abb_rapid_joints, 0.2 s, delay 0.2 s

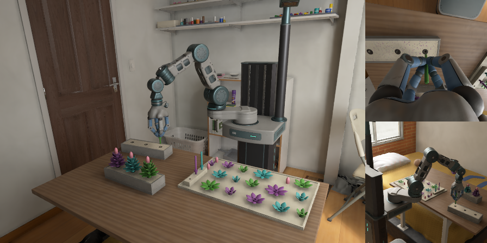R joints 62 -32 18 109 -1 53 -82, 454 -323 129, 0 1 -100, 60 80 1, 3, tips 0 -11 157, 11 0 157, 0 11 157, -11 0 157. Torso joints 585. Base. Camera 1450 539 601, -78 -55 -30, -57 82 -4
MoveAbsJ [62.2,-32.4,17.9,109.3,-1.0,53.2,-82.0], vmax, fine, tool0;
g_MoveTo 2.6;
Set_thumb [0.0,-10.6,156.7];
Set_index [10.8,0.0,156.8];
Set_middle [0.0,10.9,157.1];
Set_ring [-10.8,0.0,156.8];
Set_torso [585.4];
Set_base [0.0,0.0,0.0];

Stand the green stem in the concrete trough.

MoveAbsJ [62.3,-32.5,18.8,110.2,-0.7,51.2,-82.3], vmax, fine, tool0;
g_MoveTo 0.0;
Set_thumb [0.0,-2.0,152.2];
Set_index [-2.6,0.0,149.2];
Set_middle [0.0,-3.0,149.3];
Set_ring [2.6,0.0,149.1];
